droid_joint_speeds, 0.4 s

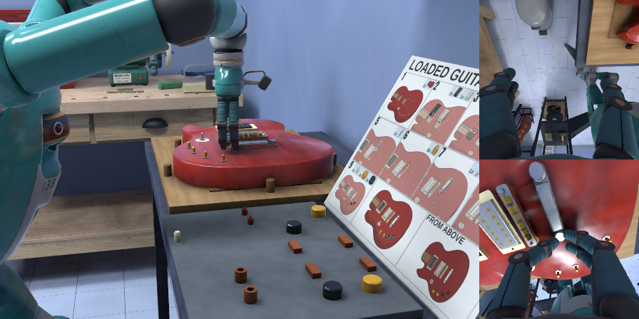R joints 132 40 -88 90 -72 84 -3, 491 17 925, 0 -1 -100, -18 -98 1, 7, tips 0 -9 145, 12 14 146, -12 17 147. L joints 112 121 -63 121 -63 102 -59, 340 418 1026, 1 0 -100, 0 -100 0, 126, tips 0 75 145, 12 -74 147, -12 -74 147. Torso joints 380. Base. Camera 366 -1059 1209, 13 95 -29, 99 -13 0

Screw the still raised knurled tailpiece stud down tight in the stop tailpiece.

[0.08, -0.02, -0.10, -0.03, 0.07, -0.06, 0.63, 1.00, 0.000, 0.000, 0.000, 0.000, 0.000, 0.000, 0.000, 0.000, 0.000, 0.00, 0.00, 0.00, 0.00, 0.00, 0.00, 0.00, 0.00, 0.000, 0.000, 0.000, 0.000, 0.000, 0.000, 0.000, 0.000, 0.000, -0.001, 0.000, 0.000, 0.000]
